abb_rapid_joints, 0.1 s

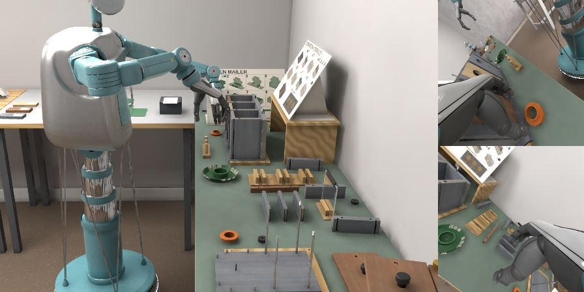R joints 109 73 -99 124 66 -69 55, 462 -312 301, 0 -1 -100, 100 0 0, 70, tips 15 4 125, 24 89 125, 6 89 126. L joints 62 52 -69 59 116 -67 -99, 513 361 83, 14 0 -99, -4 100 -1, 70, tips 15 -4 124, 24 -89 125, 7 -89 125. Torso joints 380. Base. Camera 420 -1833 788, 4 93 -36, 100 -4 2
T_ROB_R: MoveAbsJ [108.7,73.4,-98.7,124.1,66.2,-69.4,55.3], vmax, fine, tool0;
T_ROB_R: g_MoveTo 69.8;
T_ROB_R: Set_thumb [15.0,4.1,124.7];
T_ROB_R: Set_index [23.7,88.8,125.4];
T_ROB_R: Set_middle [6.3,89.1,125.6];
T_ROB_L: MoveAbsJ [61.6,51.9,-69.3,58.8,115.7,-67.0,-98.7], vmax, fine, tool0;
T_ROB_L: g_MoveTo 69.7;
T_ROB_L: Set_thumb [14.7,-4.4,124.3];
T_ROB_L: Set_index [24.0,-89.3,125.0];
T_ROB_L: Set_middle [6.6,-88.9,124.9];
Set_torso [379.9];
Set_base [0.0,0.0,0.0];

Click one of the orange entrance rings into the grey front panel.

T_ROB_R: Set_thumb [15.1,4.2,124.7];
T_ROB_R: Set_index [23.6,89.0,125.4];
T_ROB_R: Set_middle [6.3,89.3,125.6];
T_ROB_L: MoveAbsJ [59.1,48.7,-68.7,53.1,115.7,-66.4,-103.0], vmax, fine, tool0;
T_ROB_L: g_MoveTo 70.2;
T_ROB_L: Set_thumb [14.8,-4.1,124.3];
T_ROB_L: Set_index [24.0,-89.5,125.0];
T_ROB_L: Set_middle [6.5,-89.1,124.9];
